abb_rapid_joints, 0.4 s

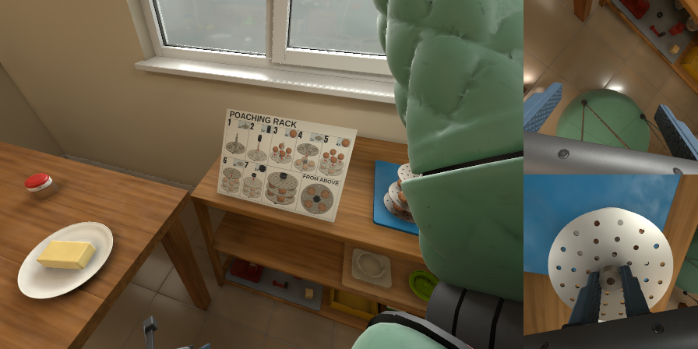R joints 128 8 122 123 69 42 0, 414 -688 962, 0 0 -100, -94 35 0, 24. L joints -33 5 -17 143 4 -90 4, 332 95 692, 27 -25 -93, -26 -95 18, 110. Torso joints 673. Base. Camera 133 -36 1439, 68 -29 -68, -39 -92 0
T_ROB_R: MoveAbsJ [128.4,8.4,121.7,123.4,68.8,41.7,-0.4], vmax, fine, tool0;
T_ROB_R: g_MoveTo 23.9;
T_ROB_L: MoveAbsJ [-32.8,5.0,-17.1,142.9,4.4,-90.0,3.5], vmax, fine, tool0;
T_ROB_L: g_MoveTo 110.0;
Set_torso [673.5];
Set_base [0.0,0.0,0.0];

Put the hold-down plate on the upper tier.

T_ROB_R: MoveAbsJ [128.2,8.7,122.0,123.4,69.1,41.4,-1.2], vmax, fine, tool0;
T_ROB_R: g_MoveTo 0.1;
Set_base [0.1,0.0,0.0];
